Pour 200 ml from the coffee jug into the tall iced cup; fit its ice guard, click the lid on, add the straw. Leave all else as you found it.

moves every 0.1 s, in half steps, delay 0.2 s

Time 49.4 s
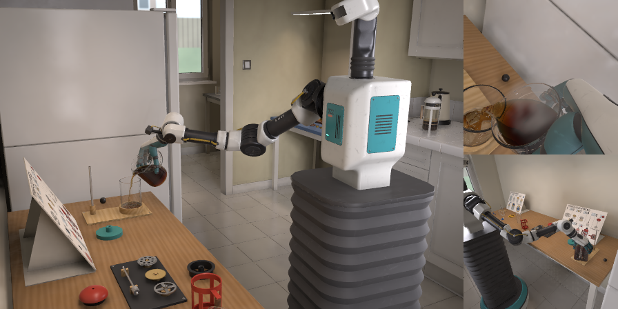C515 R417632697487599493425495566089t514493624i521600626m504595626r487593621l472595607e521596666

R504490499502500499500
hold
R505490496
R505490496502500499500
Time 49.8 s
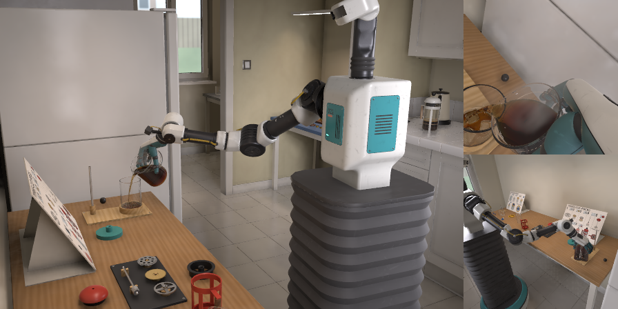C515 R417631697488599494425495566089t514493624i521600626m504595626r487593621l472595607e521596666

hold
R504490499503500497500
hold
hold
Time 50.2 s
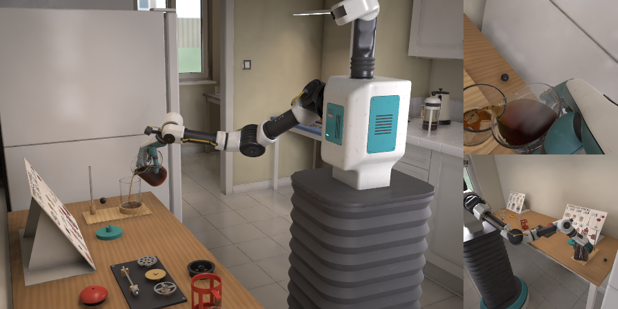C515 R417631697488599495425495566089t514493624i521600626m504595626r487593621l472595607e521596666

R506490498502500499500
hold
R504490499502500499500
R503490497504500499500
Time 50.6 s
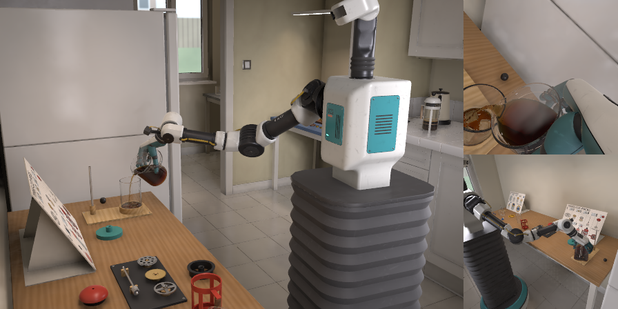C515 R417631697489599496425495566089t514493624i521600626m504595626r487593621l472595607e520596665

hold
hold
R504490499502500499500
hold
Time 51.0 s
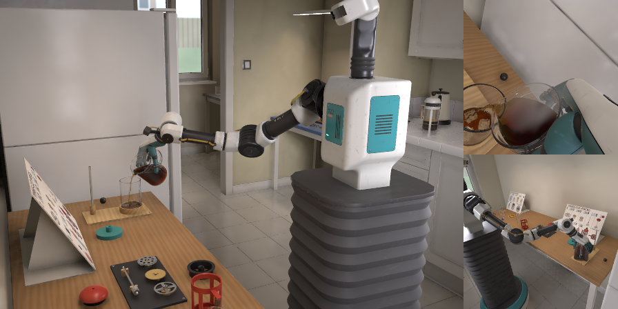C515 R417631696490599497425494565089t514493624i521600626m504595626r487593621l472595607e520596664

R504490499501500497500
hold
R504490499502500499500
R506490498
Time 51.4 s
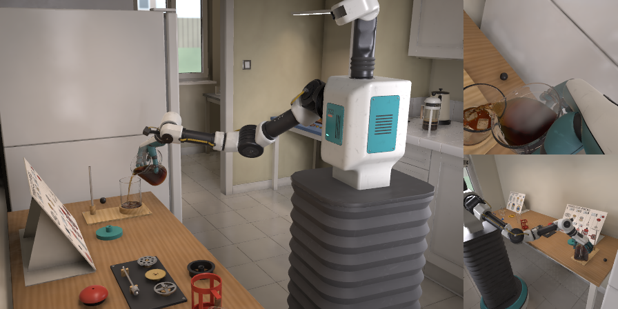C515 R417631696491600497425495565089t514493624i521600626m504595626r487593621l472595607e519596664

R506490498504500499500
hold
R503490497
R503490497502500499500
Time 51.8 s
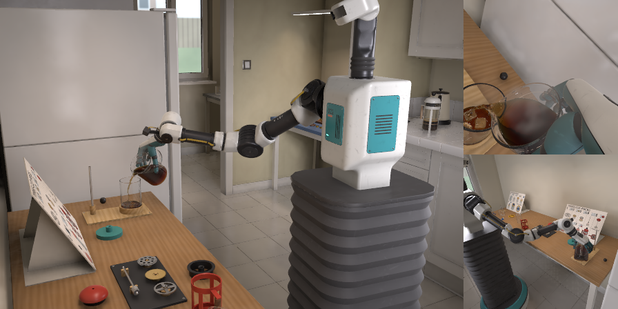C515 R417631696491600499425494565089t514493624i521600626m504595626r487593621l472595607e519596663

hold
hold
R506490498502500499500
hold
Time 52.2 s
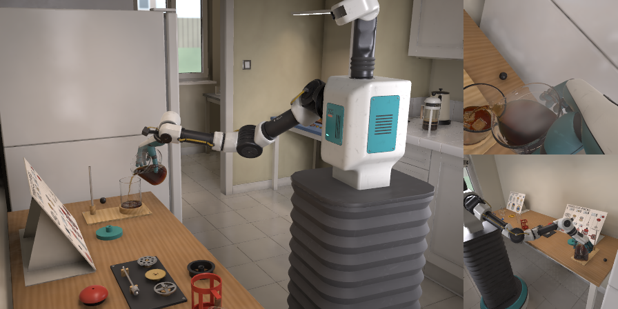C515 R417630696492600499425494565089t514493624i521600626m504595626r487593621l472595607e518596663

hold
hold
R504492499
hold
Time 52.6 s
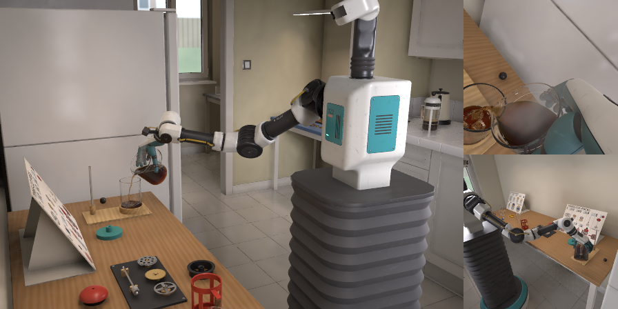C515 R417630696492600499425494565089t514493624i521600626m504595626r487593621l472595607e518596663

R504490499502500499500
Rt501535501i500483502r500501500
R503490497501500497500
R505490496501500497500
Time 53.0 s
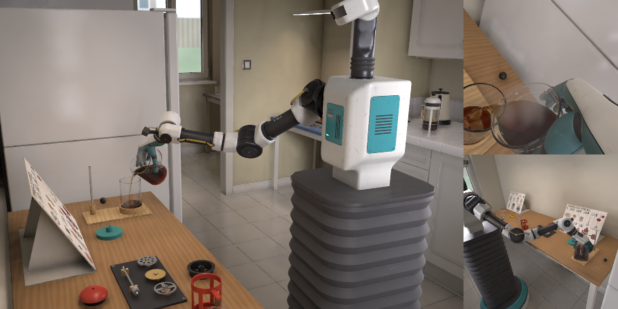C515 R417630696492600500425494565089t514494624i521600626m504595626r487593621l472595607e518596663

Ri500482502r500499500
R504490499502500499500
R504490499
R503490497504500499500
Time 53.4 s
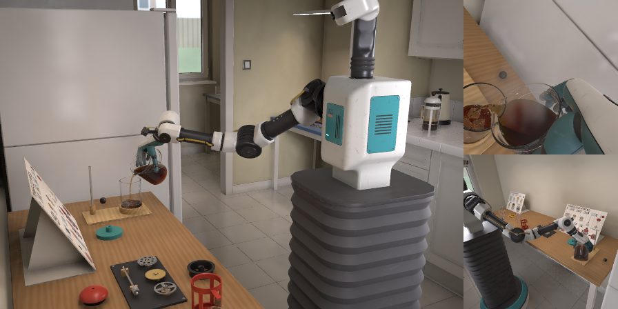C515 R417630696493600500424495565089t513493624i521600626m504595626r487593621l472595607e518596662

Ri499483502r500501500
hold
hold
R504490499502500499500t503536501i499483502r500499500
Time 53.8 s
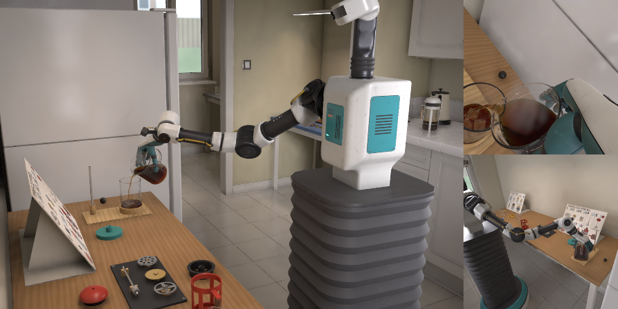C515 R417630696494600501424494565089t513493624i521600626m504595626r487593621l472595607e517596661

hold
hold
R506490498502500499500
hold
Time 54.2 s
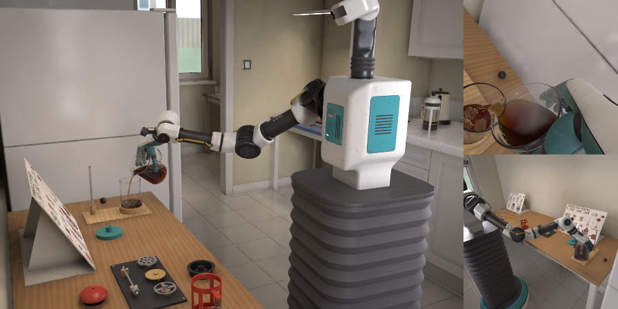C515 R416630696494600502424494565089t514493624i521600626m504595626r487593621l472595607e517596661

hold
R504490499502500499500
R503490497503500497500
hold
